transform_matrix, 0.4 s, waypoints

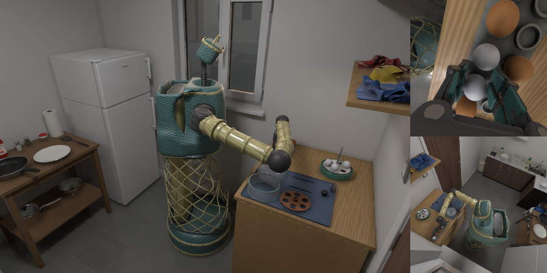R 577 -7 52, 0 0 -100, 96 -28 0, 44. Base. Camera 320 -1563 956, -15 87 -47, 99 17 0
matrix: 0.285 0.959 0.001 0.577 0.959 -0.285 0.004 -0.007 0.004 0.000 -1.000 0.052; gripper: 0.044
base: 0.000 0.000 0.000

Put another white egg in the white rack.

matrix: 0.234 0.972 -0.003 0.601 0.972 -0.234 -0.001 -0.012 -0.002 -0.003 -1.000 0.120; gripper: 0.041
